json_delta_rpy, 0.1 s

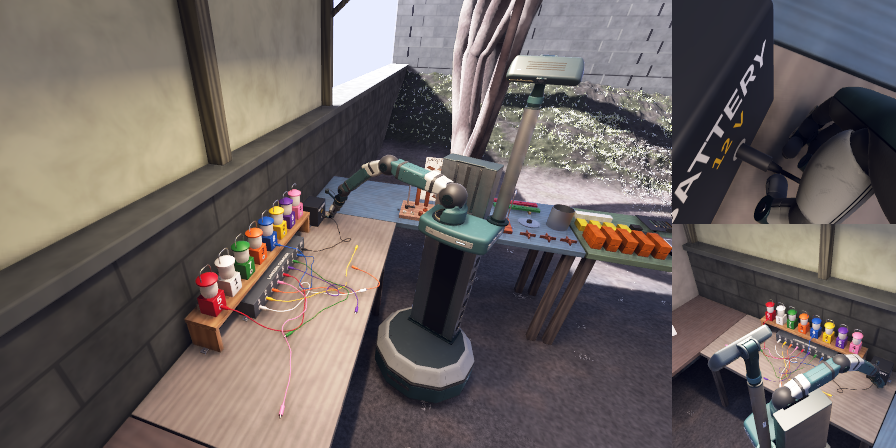R 74 -716 790, 58 -21 -78, -79 -36 -49, 10, tips 18 29 106, 18 65 108, 6 44 74. Base. Camera 1326 435 1752, -65 -56 -51, -66 75 2

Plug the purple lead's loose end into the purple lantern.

{"arm": {"position": {"x": -1.3, "y": 0.7, "z": 1.4}}}
